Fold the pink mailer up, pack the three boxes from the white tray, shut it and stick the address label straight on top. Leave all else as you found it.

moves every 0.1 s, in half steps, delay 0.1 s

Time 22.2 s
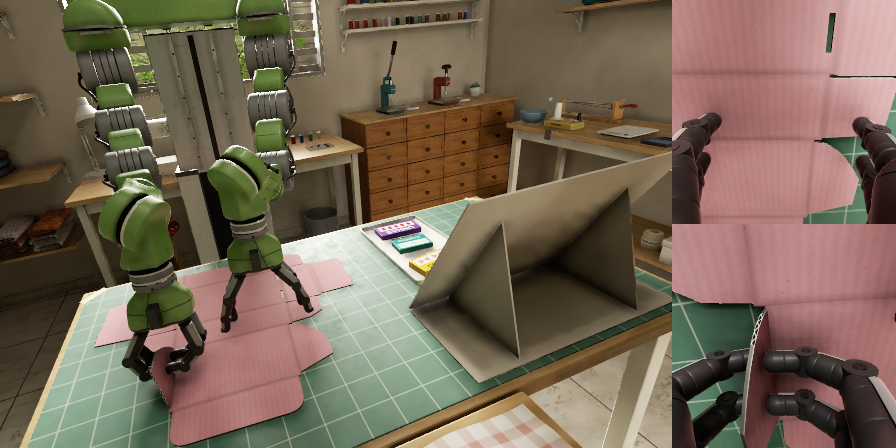C524 R422606364504599486597500525000t518478630i518493624m482493625r482478630e384544442 L453601394503600492597499526117t518568649i518435650m482426647r482574647e450561473

L478500569507500502500
L482500562507500502500
Rm500491494r500517491 L482502557507500502500
L484502555
L485500554504500501500
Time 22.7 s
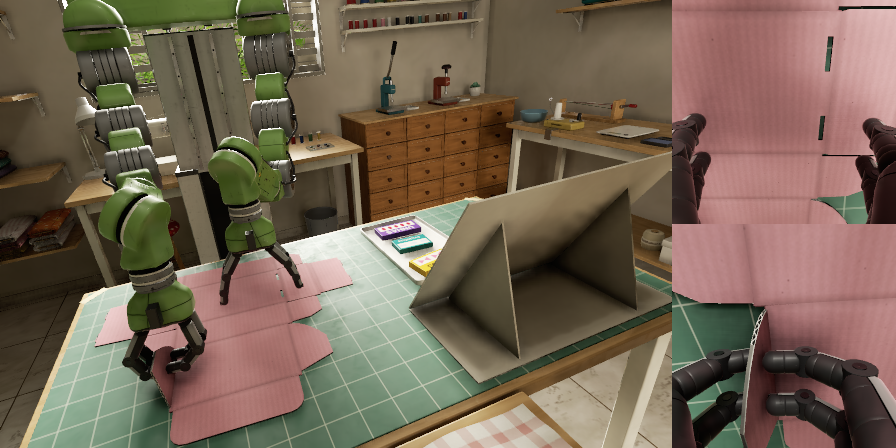C524 R422606364504599486597500525000t518478630i518493624m482493624r482478630e384544442 L447601412501600496597500525126t518574647i518426647m482426647r482574647e448569486

L485498554504500501500
L485506546504500501500
L489522536504500501500e499502528
L495532521e500506519
L497534510e500508511
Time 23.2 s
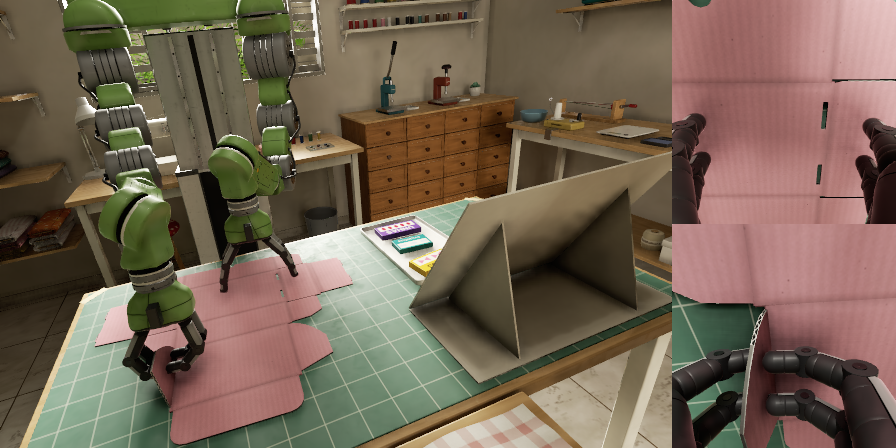C524 R422607364504599486597500525000t518478630i518493624m482493624r482478630e384544442 L443603425501600499597499525126t518574647i518426647m482426647r482574647e447568497

R496492508491500499500 L497528503e499510504
R497468516477500495500 L499522504t500499500e500508500
R494450524468500493500 Le501508502
R492446531465500491500i500491494
R489448536464502489500 L500520506495500498500r500498501
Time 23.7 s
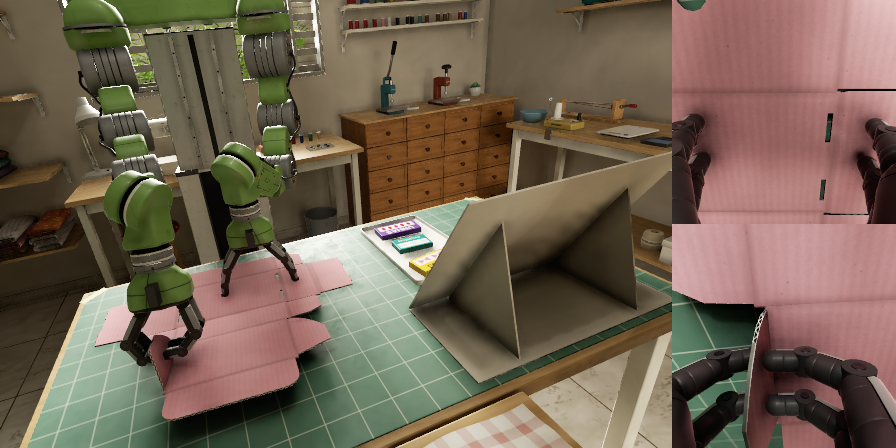C524 R421601365506597475597500525000t518478631i518493626m482493624r482478630e381552451 L443606426500600499597500525126t518576646i518426647m482426647r482575646e447569498

R491452539464502489500i500491491 L501518508485498493500t500497501
R491454546463502492500 L501516510475498490500r500497501
R489458551463502492500 L500516511471498491500t500496501
R486462556465502491500 L500516511471500491500t500496502i500502501r500499500
R486468560465500491500 L500516511471500489500t500495502i500503501r500501500
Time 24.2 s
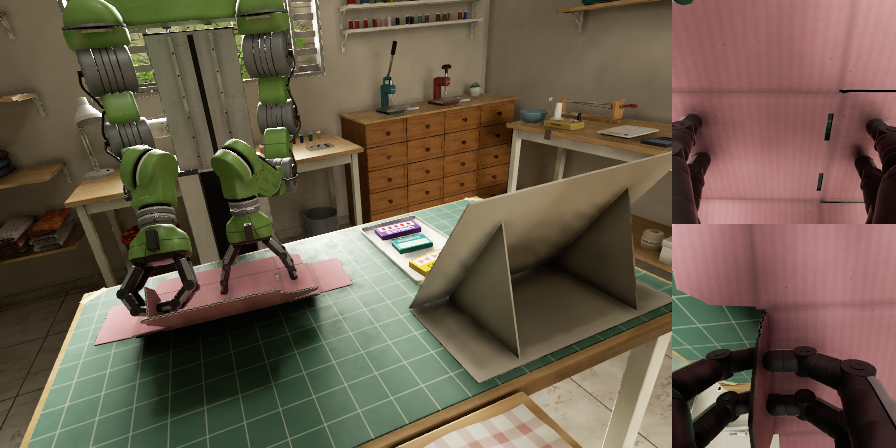C524 R419587375515579441597500525000t519478631i518493626m482494624r482478630e372567473 L442605426504599484597500525126t518576645i518424646m482426647r482573647e447573506

R486476562467500491500 L499516509469498490500
R486482567469502492500 L501516508469498492500i500505501
R484488569476502494500i500490490r500515492 L501518508471500491500t501494502i500505502
R483494570483500495500 L501518508471500491500t501493503i500506502
R484502569490500497500 L500518506469500492500t502493503i500507503
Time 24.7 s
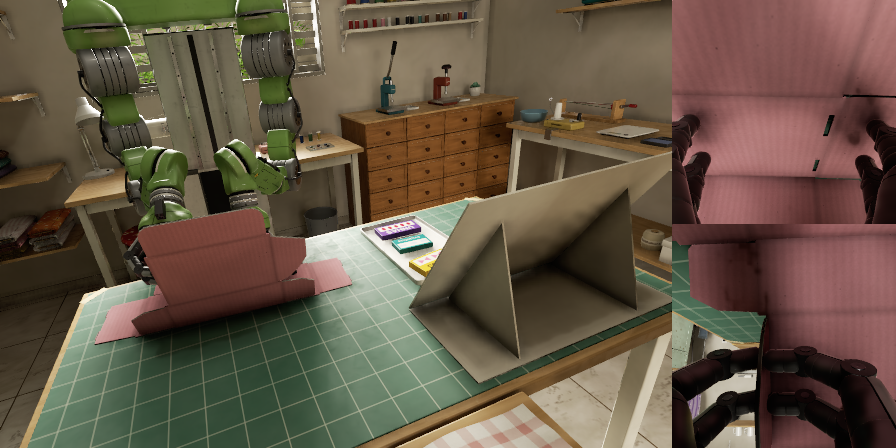C524 R415580389520558421597500525000t519478631i518493626m482494625r482479630e359575496 L442604427511592461597500526126t517576645i518423645m482426647r482574647e448577522

R484510569 L500518506469502492500i500508504
R486518567 L502518506476502494500t502492503i500508504
R487524564t500509495i500489489m500490492r500515494 Lt502491503i500509504
R488530562 L504520499497500499500i500510504
R489534557 Lt502490504
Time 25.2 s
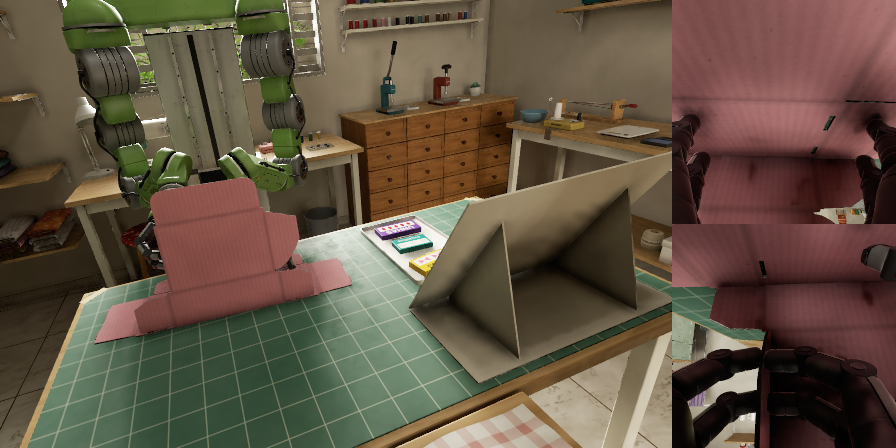C524 R410582408521552417597500525000t519478631i518493627m482493625r482478629e345575511 L442603428515579441597500525126t518576646i518423645m482426647r482574647e451578535

R490534548 Li500511504
R493534541 Lt502489504i500512504
R495532534i500489487 Lt503489504
R496532531 Lt503488504i500513505
R497526522
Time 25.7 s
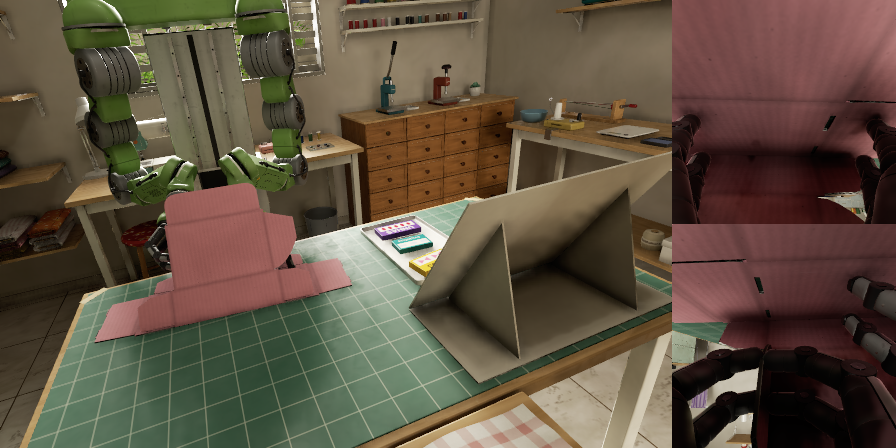C524 R407590420522552417597500525000t519478631i518493627m482493625r482478629e334573518 L442603428515579440597500525126t518576646i518423645m482426647r482574647e451578536

R500514513m500490491r500514495 Lt503487504i500514505
R502506506 Li500515505
Lt503486504
Li500516505
R504500499500500500500 Li500517506
Lt503485505i500518506
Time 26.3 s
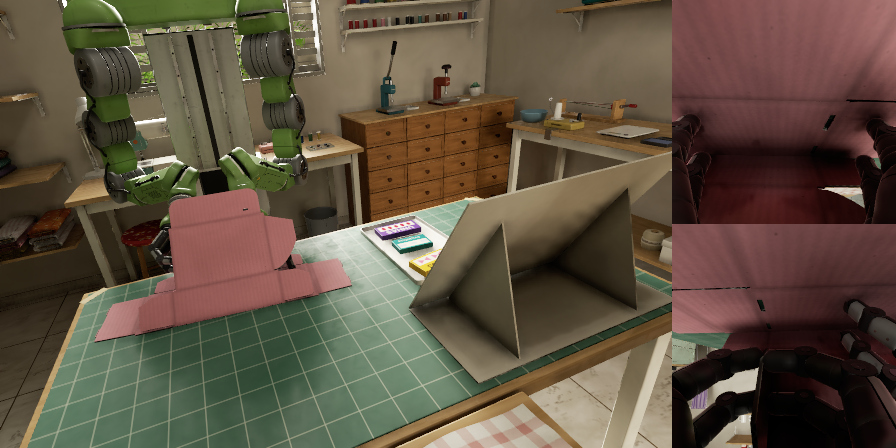C524 R406593422522552417597500525000t519478631i518493626m482493625r482478629e332572519 L442603428515579440597500524126t518576646i518423645m482426647r482574647e451578536

R502502499
Lt503484505i500519506
R503502497500500500500 Li500520506
hold
R502502499 Lt503483505i500521507
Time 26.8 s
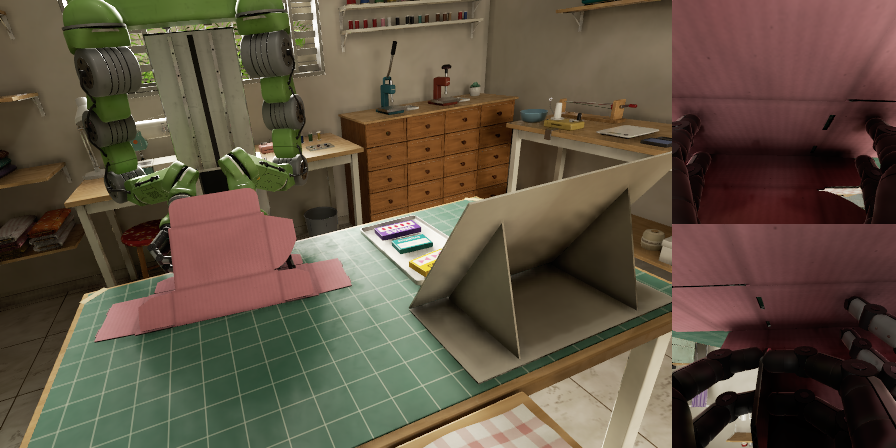C524 R406592422522551417597499525000t519478631i518493626m482493625r482478629e332572519 L442603428515579440597500525126t518576646i518423645m482426647r482574647e451578536

Ri500488487m500489490r500514496
Lt503482505i500521507
Rt500505498i500493494m500494495r500507499 Li500522506
Rt500501500i500499500m500499500r500501500
Rt500499500i500501500m500501500r500499500 Lt502482505i500523506
Rt500498499i500502500m500502500r500499500
Rt500498499i500503500m500503500r500498500
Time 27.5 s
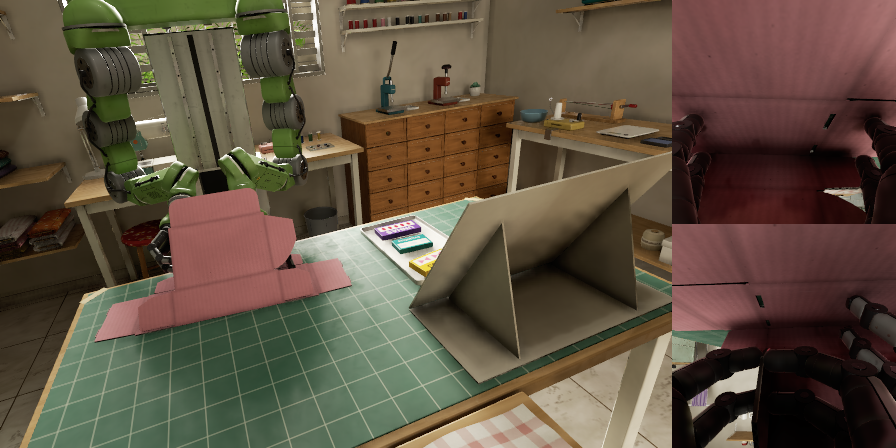C524 R406592422522551417597499525001t519477632i518494626m482493626r482477630e332572519 L442603428516578440597500525126t519575646i518425646m482426647r482574647e451578535

Rt500498499i500503500m500503500r500498500
Rt500495499i500515502m500515502r500492500 Lt503482504
Rt500492501i500527504m500527504r500486508 Li500522506
Rt500494501i500528504m500525504r500486509
Rt500499501m500520503r500486510
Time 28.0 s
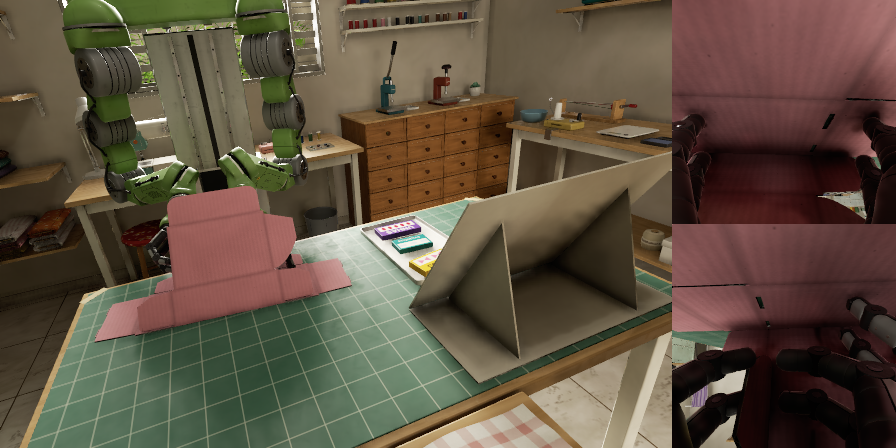C524 R406592422522551417597499525020t519471631i518507628m482507628r482467633e332572519 L442603428516578440597500525126t518573647i518426646m482426647r482574647e451578535

R502498495503500503500t500503500i500510501r500492506
R505490490508500504500r500500502 Lt502485504
R507482483510500503500t500503499r500508496
R505478477508500504500i500501500r500510493
R502474476510500503500m500501500r500509492
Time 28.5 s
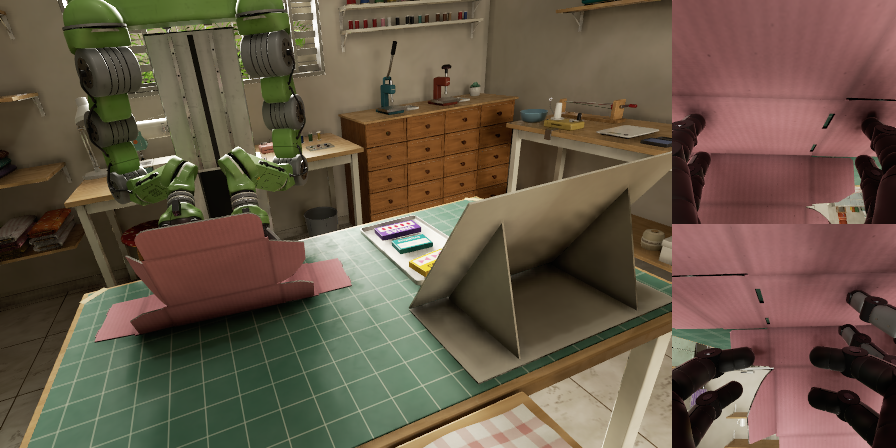C524 R407590421521555419597500525039t519471631i518527631m482527630r482457641e335573517 L442603428516578440597500525126t518572647i518426647m482426647r482574647e451578535

R498470475514500503500r500506493 Lt503486505i500521506
R489468487517500505500r500505495
R478470510519502506500r500504497
R470472528520500508500r500504499 Lt503487504
R467476537520494510500
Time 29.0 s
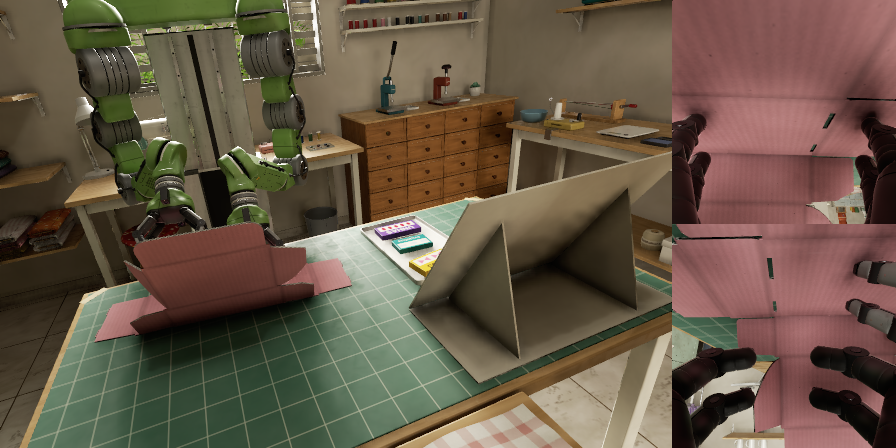C524 R404582418519565426597500525039t519472631i518527631m482528630r482469631e343573514 L442603428516578440597500525126t518573648i518427647m482426647r482574647e451578535

R469488539519486517500 Lt503487503
R476504534518474526500 Lt503488503i500520506
R482516528518464532500r500501500 L506510494509500501500
R488524521516458533500 L512482485520498503500t503489503i500519505
R492528518514458533500 L516472473532498506500
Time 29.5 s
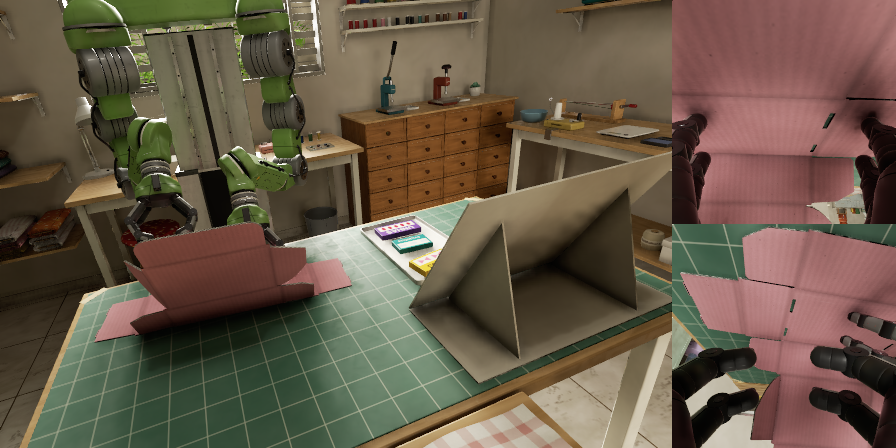C524 R397581429518579442589512543039t519473631i518527631m482528630r482472631e343569516 L442602428515580442597500525126t519571648i518429648m482426647r482574647e451578534

R493528517511458532500 L516478462541500509500t499504499i500499500
R496526518511458530500 L516492460548500510500t498510497i500485496
R499526520511456530500 L516498460551498511500t498510497i500483495
R505526520508454529500 L517504464549498512500i500488496
R511526519508454527500 L516516467544498510500t499503499
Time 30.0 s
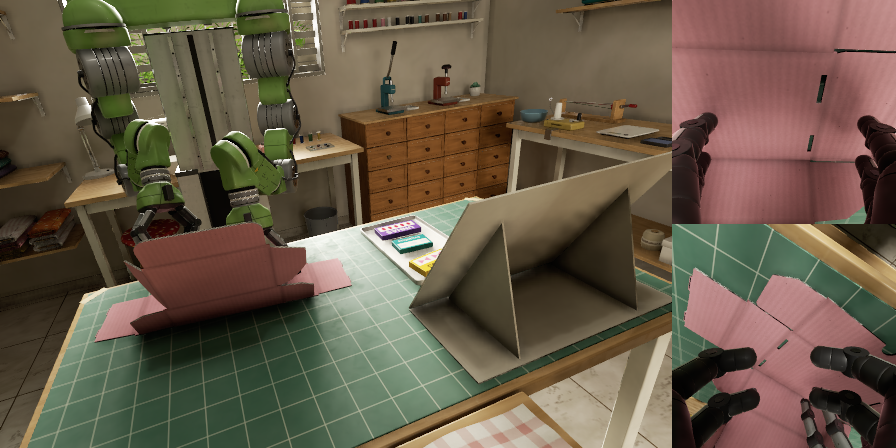C524 R395588434514589457560527576039t519473631i518527631m482528630r482472631e344567515 L446600420508597476597498525123t519571648i518432649m482426647r482574647e447572504

R517526517506452523500 L511526477531500508500i500497499
R521526516506452521500 L506530492514500503500
R523524517503452520500 L501532502
R526522518503450520500 L501532504
R527524516505450520500 L500536506
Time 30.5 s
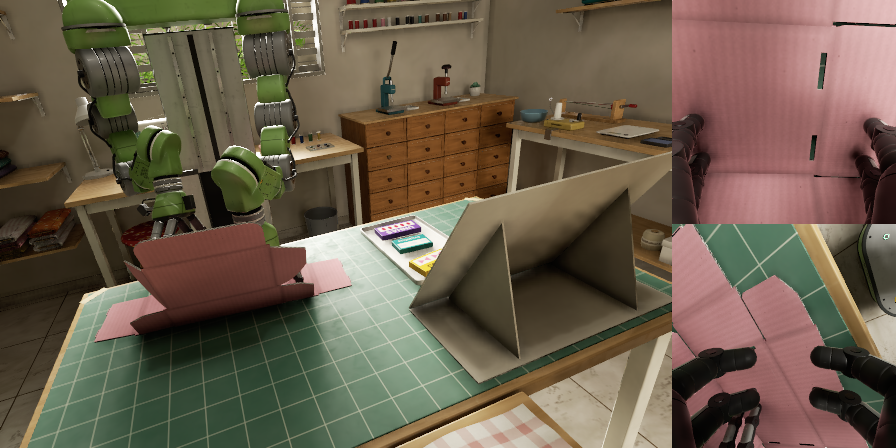C524 R399595438510594467520531593039t519473631i518527631m482528630r482472631e345565511 L448605415503600499597498525126t519574647i518425647m482426646r482574647e448566489

R527526511505450520500 Li500502501
R521522505503462514500 Li500503501
R511510500502482506500
L500534506t500498501
Lm500501501r500499500
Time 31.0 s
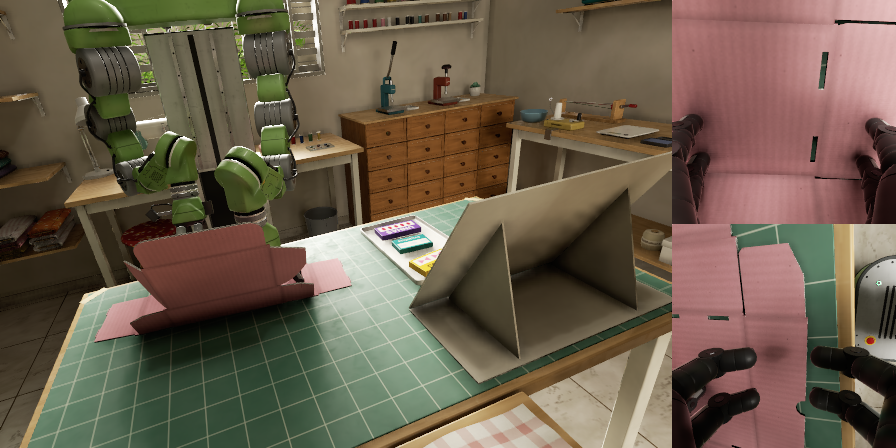C524 R405600442507596473476528593039t519473631i518527631m482528630r482472631e348564508 L448606415501600498597500525126t519576646i518425646m482426646r482575647e449566489

Lt500497501i500503502
hold
R502502493 Li500504502
R501502491 Lt499496501
R501502491 Lm500502500r500498501
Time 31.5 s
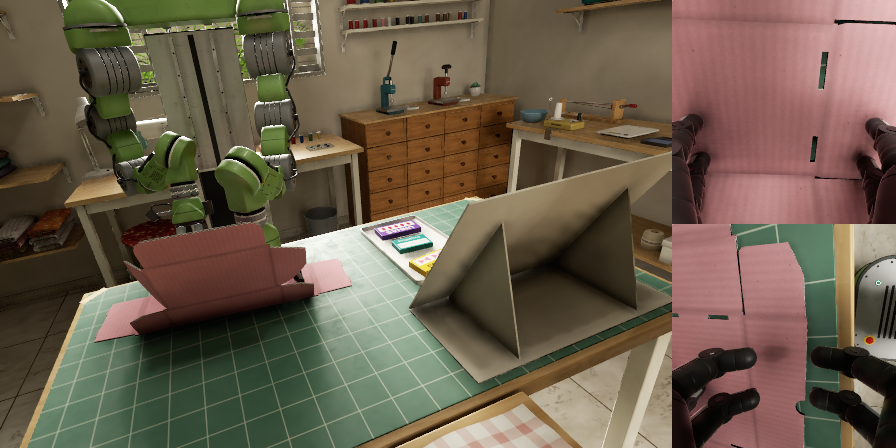C524 R405600442507596473476528593039t519473631i518527631m482528630r482472631e348565508 L448606415501600498597500525126t519575646i518425646m482426647r482575646e449566489

Lt499496502
Li500505502
Lt500495503
hold
R497514497
R493528498497502499500 Lt499494502i500506503
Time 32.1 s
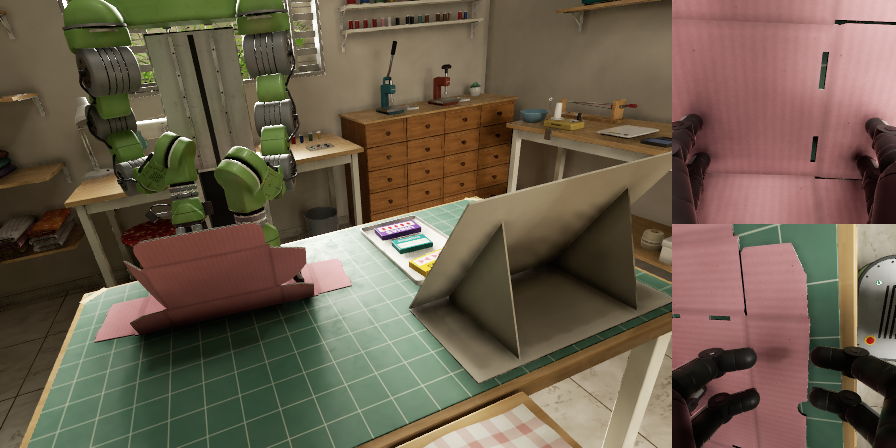C524 R405601441507596473476528593039t519473631i518527631m482528630r482472631e348565508 L448606415501600498597500525126t519575646i518425646m482426646r482575646e449566489

R495536498
R498538494498502501500 Lm500502501r500497501
R501530491 Lt499494502
R502518489 Lt499493502i500507503
R503512486
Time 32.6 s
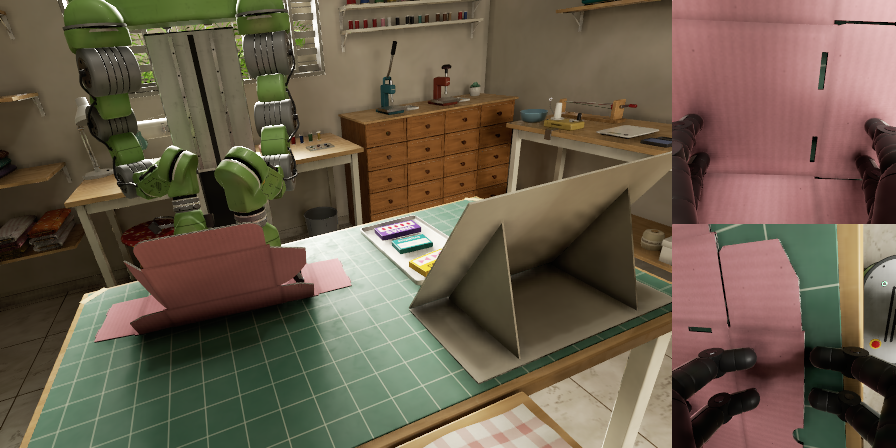C524 R404608441507595471478530593038t519473631i518527630m482527629r482472631e346567510 L448606415501600498597500525126t518575646i518425646m482425646r482574646e449566489

R502510482 Lt500493502
R502510482i500502502m500502502 Li500508503m500503502
R502510482500500500500 Lt500493503
R503510484m500501503 Li500509503
Ri500500503
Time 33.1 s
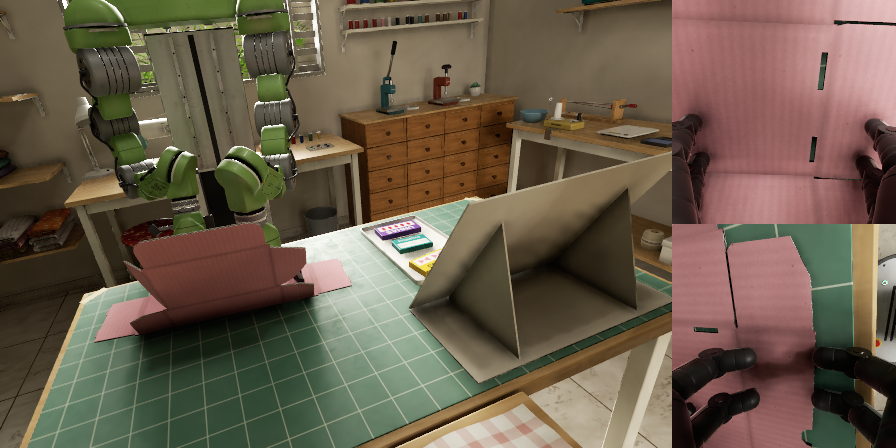C524 R405608439507596472478529593040t519473631i518529629m482529629r482472631e348567508 L448606415501600498597500525126t518575646i518424646m482425647r482574646e449566489

R502512487 Lt500492503
Rm500498503 Li500509504m500503501
Ri500498503 Li500510504r500498501
Rm500497503
Ri500497502m500496502 Lt501491503
R502508487 Li500511504m500504501
R501500485i500496502m500495502
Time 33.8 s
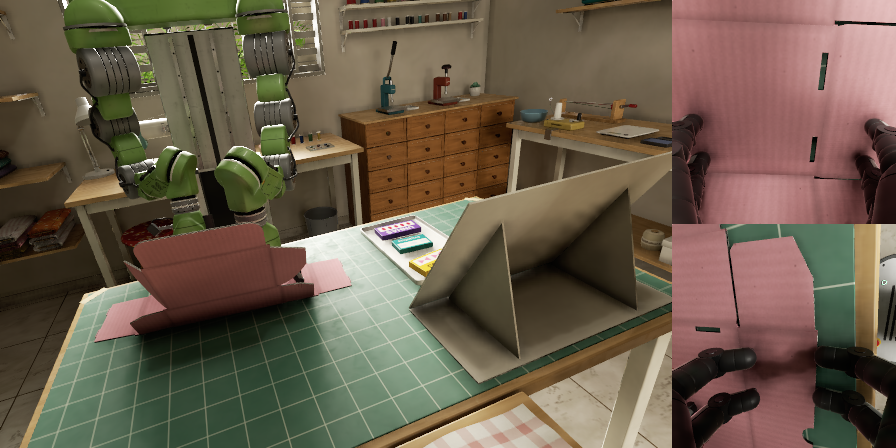C524 R405608439507596473477528593041t519472631i518530631m482530631r482472631e349567508 L448606415501600497597500525126t518575646i518425646m482426647r482574647e449566489

R503494484
R503490484i500494500m500493500 Li500512504
R503486484 Lt500490503
R503480484i500492497m500491497
R506474481i500491497m500490497
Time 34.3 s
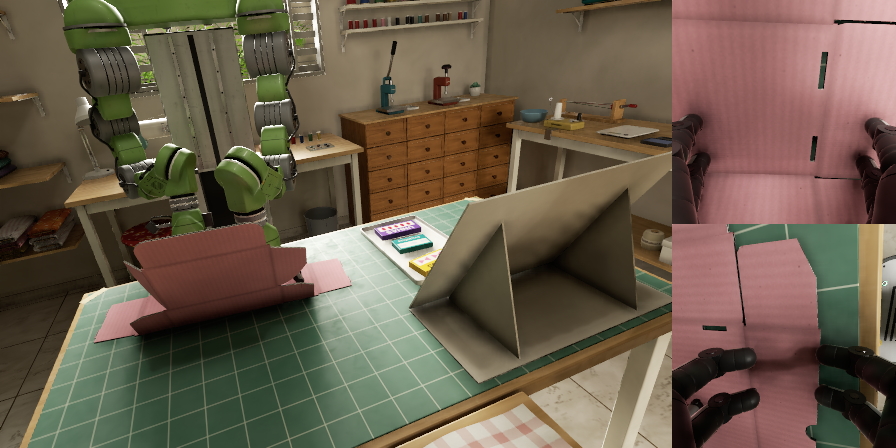C524 R405606438507596472477528593044t519472631i518532634m482533634r482472631e349567507 L448606414501600498597500526126t519575646i518425646m482426646r482574647e449566489

R507472478i500490496m500489496 Li500513504
R508472476i500489495m500488495 Lt500490504i500513505
R506478481i500500499m500499499
R505478479i500504500m500504500 Lt499489504i500514505
R504480482i500505501m500505501
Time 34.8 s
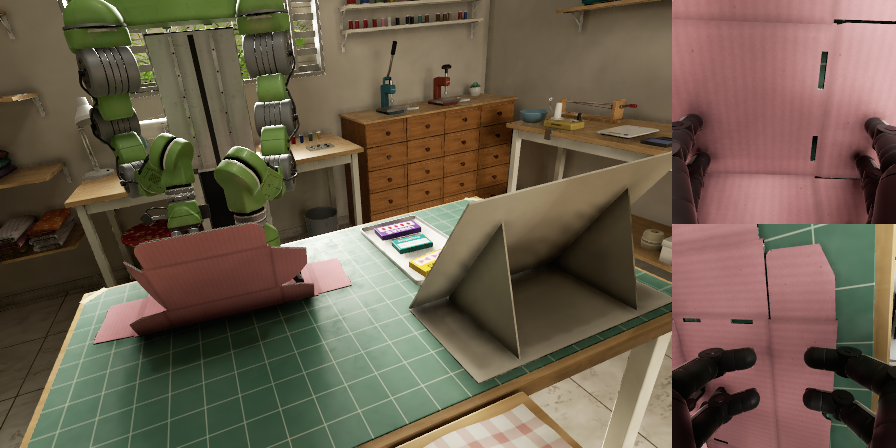C524 R406599434507596471478529593034t519473631i518523630m482522630r482472631e352565504 L448606414501600498597500526126t519575646i518425646m482426646r482574647e449566489

R499488503502500499500
R492502531504500501500
R488522545507500502500m500501500 Li500515505
R490540542508500504500 Lt499489503
R494550525510500503500 Lt499488503m500504502
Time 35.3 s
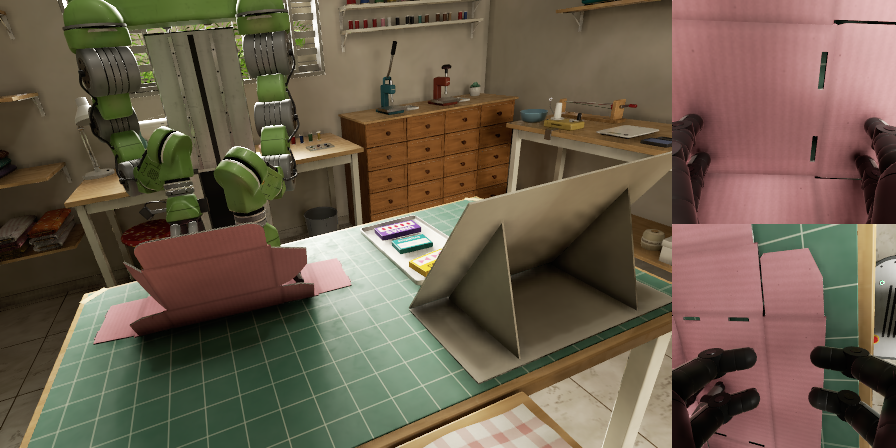C524 R405598438507596474477527594039t519473631i518527630m482527631r482472631e351564506 L448606414501600498597500526126t519575647i518425646m482426646r482574647e449566488

R499550509510500503500 Li500516505
R502538493507500502500
R505522483 Lt499488504
R506508470
R508502463
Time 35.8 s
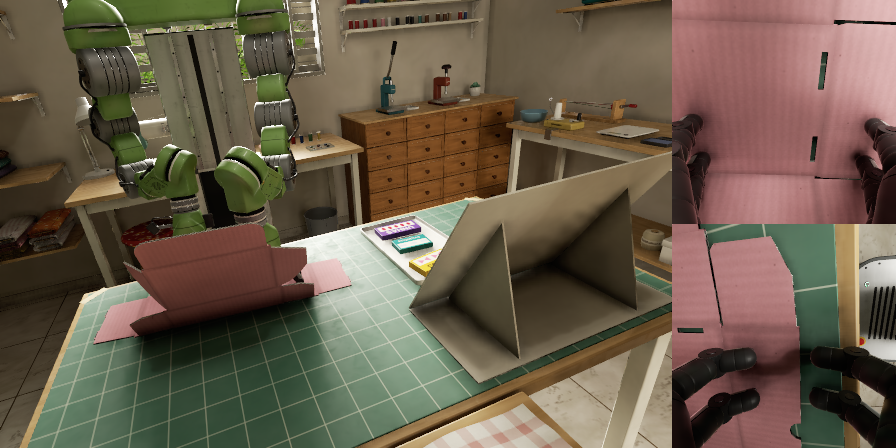C524 R404608440505598480477521595039t519472631i518527630m482528631r482472631e350566506 L448606414501600498596500526126t518575646i518425646m482426647r482574647e449566489

R510488462497500499500 Li500517505
R511474460491500499500
R511464460489500498500i500492499m500491499 Lt500487505i500518506
R511458464488502496500i500492498m500486497 Lt500487504
R510460462485502495500i500498499m500478495
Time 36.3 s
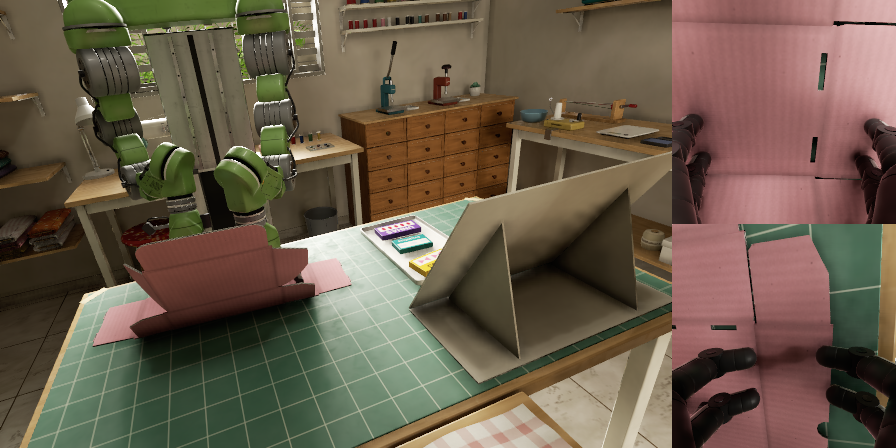C524 R406605434505597477476523594043t519472631i518531631m482542633r482472631e354566502 L448606414501600497596500527126t518575646i518425646m482426647r482574647e449566489

R512464457482502496500m500471493
R514472457479502495500i500501500m500482495 Lr500498501
R511478460475502494500m500499500 Li500519506
R510486462474502492500m500506502
R510494462475500494500
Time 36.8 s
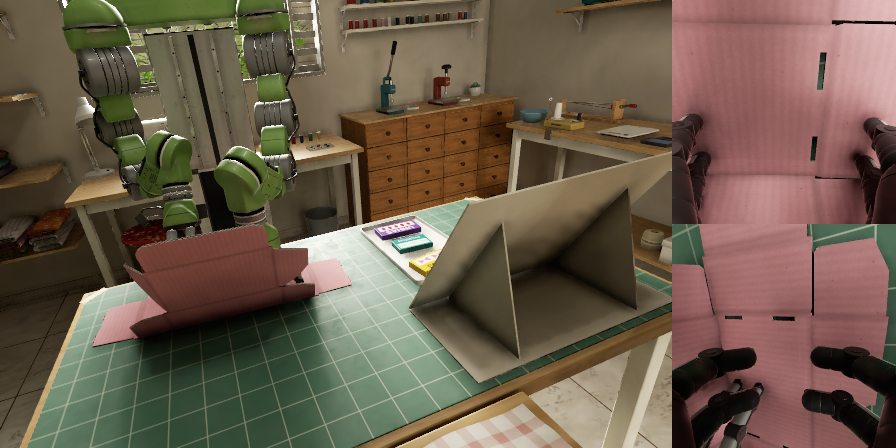C524 R409595423509591461478541589039t519473631i518528630m482522628r482472631e355566501 L448606414501600498596500527126t519574646i518425646m482426647r482574647e449566488

R507502466477500495500 Lm500503501
R507508472481500494500 Li500520506
R506508476483500495500 Lt499487504
R506508481489500498500
R502506489493500498500
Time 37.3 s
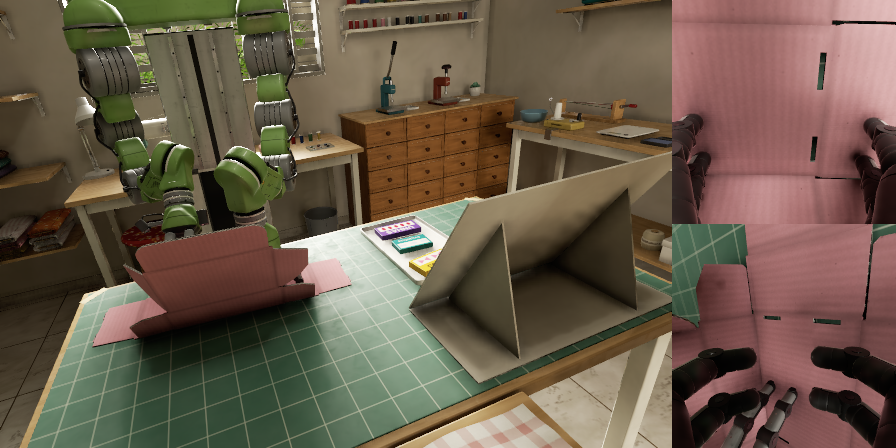C524 R410595415513582445481557580039t519473631i518528630m482527630r482472631e353569503 L448606414501600498596500527126t519574646i518425646m482426647r482574647e449566488

R500504494 Li500521506
hold
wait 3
Li500522507
R500502500
hold
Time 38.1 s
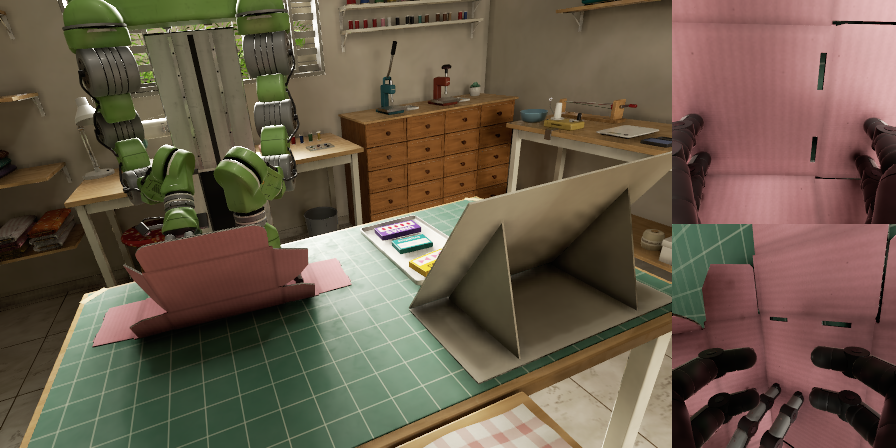C524 R411595413514580441481561577039t519473631i518528630m482527630r482472631e353570503 L448606414501600498596500527126t519574646i518425646m482426647r482574647e449566488

Li500522506
hold
Li500523506
R497500510507500502500
R490498542525500506500
R484500569539500509500e503472497 Lt499487505e497514514
R482506585542500510500 Li500523506m500502501
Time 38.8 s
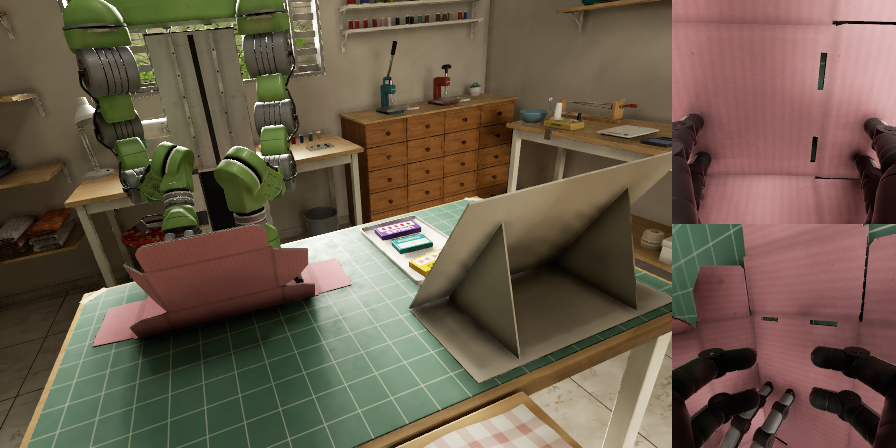C524 R410595418513584447481554582039t519473631i518528630m482528630r482472631e353569503 L448606414501600498596500527126t519574646i518425646m482426647r482574647e449566488

R480516588538500510500
R480528588526500508500 Li500523506m500502500r500497500
R483530572517500505500
R491518539 Lm500501500
Lt499487504
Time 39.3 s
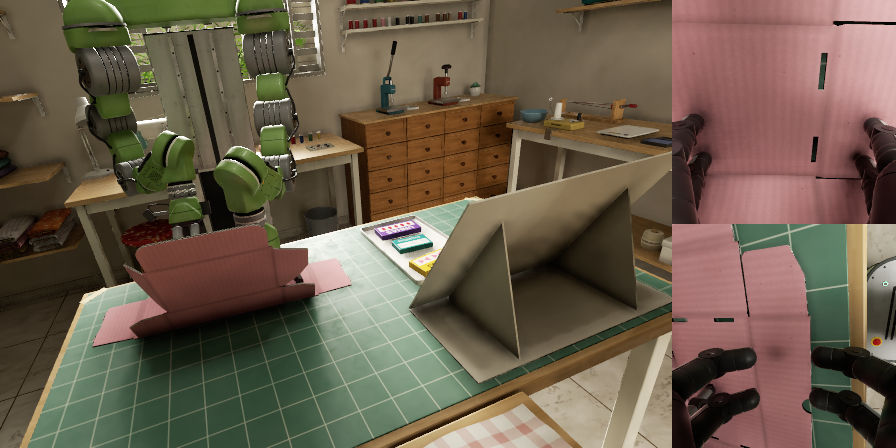C524 R404600441507596471478530593039t519473631i518528630m482528630r482472631e348564508 L448606414501600498596500527126t518575647i518426646m482427647r482573646e449566488

Li500523506r500499501
R501502497
R500508494500498500500 Lt499488504r500500501
R498522484499494498500 Lt499488503m500500501
R497532480497494499500 Li500524506
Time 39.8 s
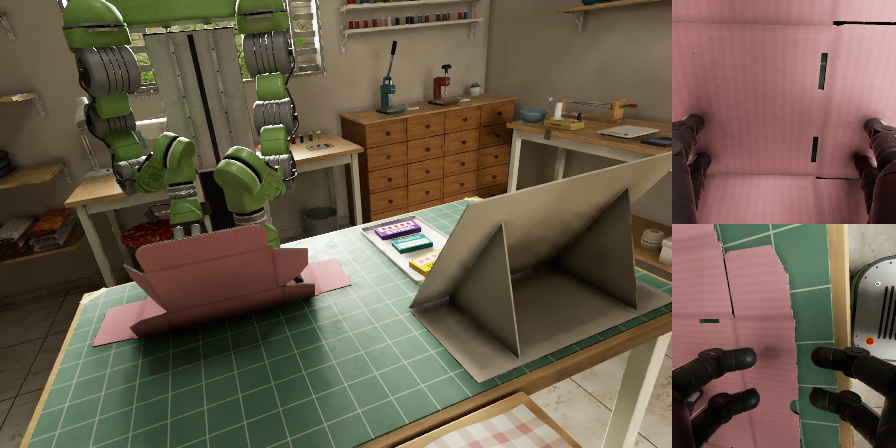C524 R404601442506596472477528593039t519473631i518528630m482528630r482472631e347565509 L448606414501600498596500527126t518575647i518426646m482427646r482573647e449566488

R498536484
R501534491
R503524490
R503514490 Lr500501500
R502512487
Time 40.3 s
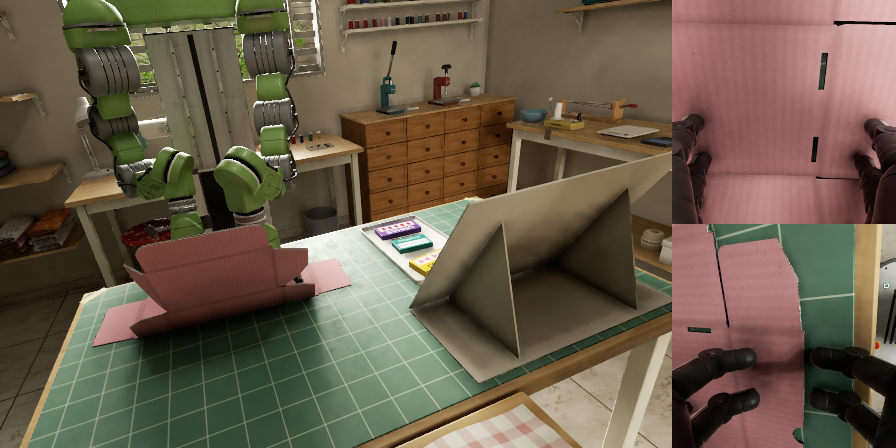C524 R404608439508596472475530592039t519473631i518527630m482527630r482472631e347567509 L448606414501600497596500527126t518575646i518426646m482426647r482573647e449566488

R503510484i500501502m500501502
R504510482i500501503 Lm500500499r500501499
R503510484m500502503
Rm500500503
R502512489i500499503
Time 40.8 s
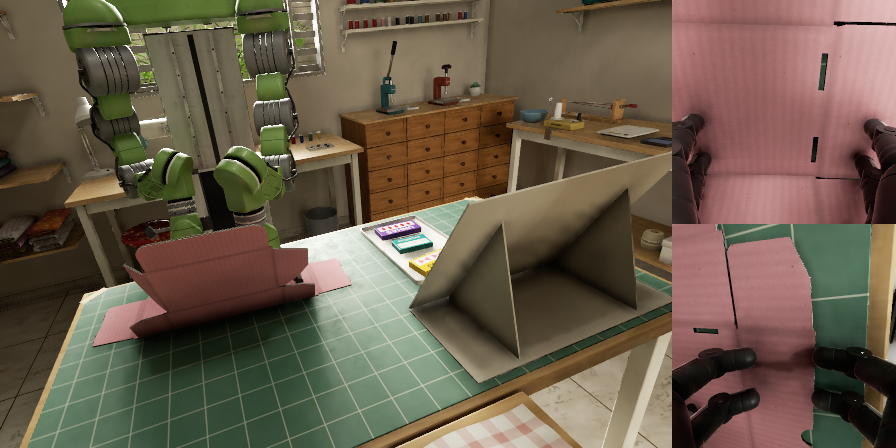C524 R404608437508596472475529592040t519472631i518529629m482529629r482472631e349567508 L448606414501600497596500527126t518574646i518426646m482426647r482573647e449566488

hold
Rm500498503
Ri500498503m500497503 Lt501489504
hold
R502512489i500497502m500496502 Li500525506
R502504487i500497502 Lm500500501
R503498486
R503492486i500496501m500495501
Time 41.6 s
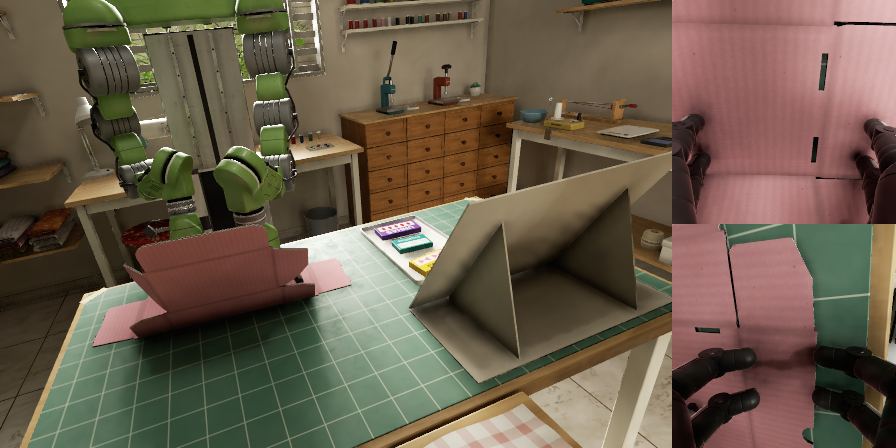C524 R404607436508596473475528593041t519472631i518530632m482530632r482472631e349567507 L448606414501600497596500527126t518575647i518426646m482426646r482574646e449566488

R503488486i500494500m500493500
R503482486i500493498m500491498
R505476483i500491497m500490497
R506474481i500490496m500489496 Li500525507r500500501
R506472476i500489495m500488495
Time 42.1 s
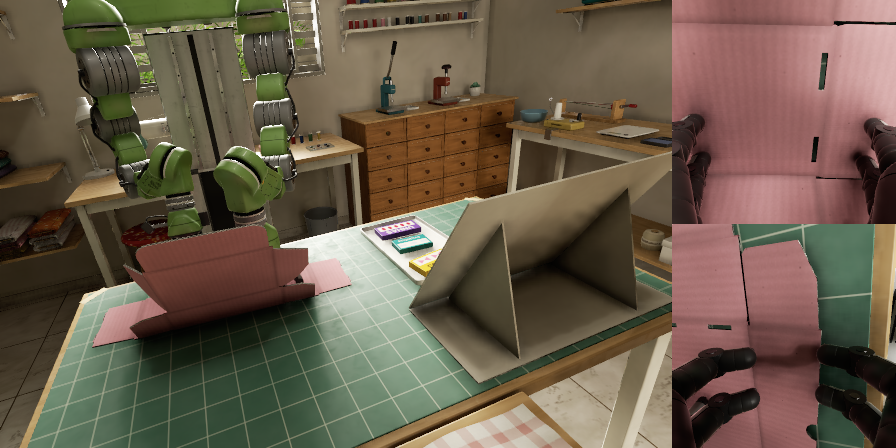C524 R404604435508596473475529592044t519472631i518533634m482533634r482472631e350566506 L448606414501600497596500527126t518575647i518426646m482426647r482574646e449566488

R510472473i500488495m500486494
R511472471i500488495m500486494
R512476468i500488495m500485494 Lm500500499
R509484478498500501500i500488496m500486495 Lr500499500
R500498506501500502500i500490497m500487496
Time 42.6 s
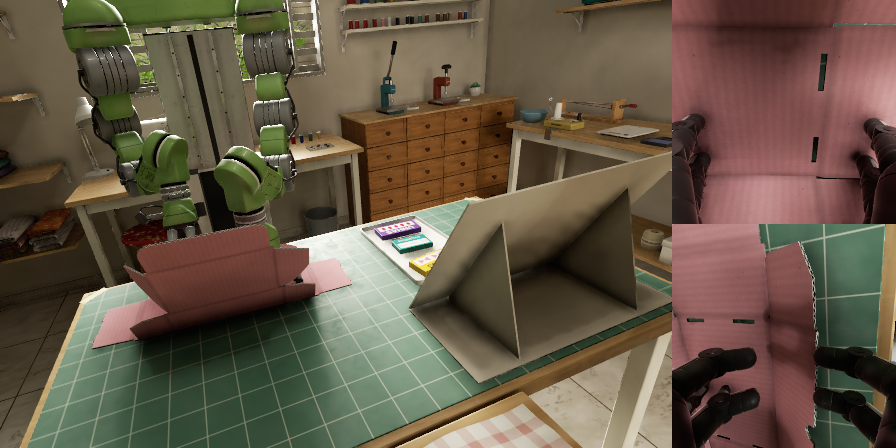C524 R405597432508596472474529592040t519473631i518529630m482530630r482472631e354564503 L448605414501600497596500528126t518574647i518426647m482426647r482575647e449566488

R491514535505502502500i500499501m500499501 Li500524506
R488530545507502502500i500506503m500507503
R490544538509500501500i500508503m500509504
R496550518509500501500 Lm500500501r500498500
R500546500507500502500 Lt500490503
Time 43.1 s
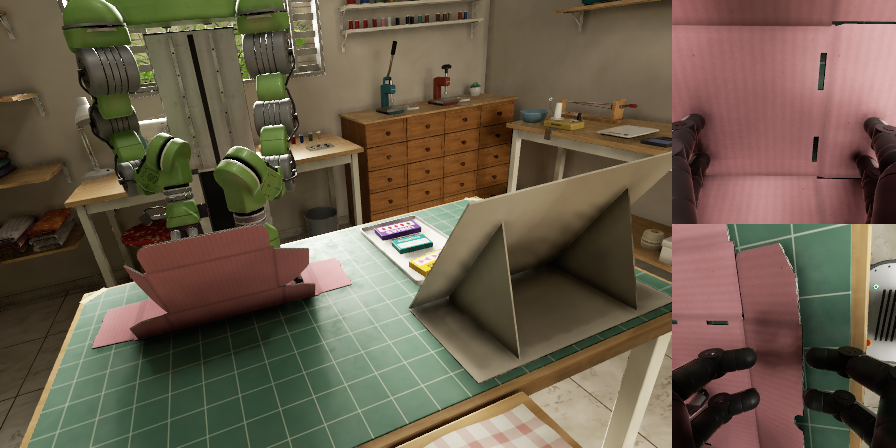C524 R403602439506597476474525593036t519473631i518525630m482525630r482472631e350565507 L448606414500600498596500527126t519574647i518426647m482426646r482575647e449566488

R504530488
R507514478503500501500
R510504469 Lt499490503
R510494462498500501500
R511480464495500498500
